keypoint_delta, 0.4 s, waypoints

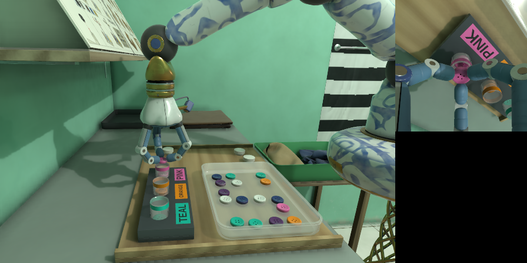R -77 224 515, 0 100 0, 36 0 -93, 19, tips 0 -18 132, 15 8 132, -15 9 132. Base. Camera 1092, 1 28 96, 100 -2 0

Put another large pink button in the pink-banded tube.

R500509500505500486494500514t500502498i497498498m504498498
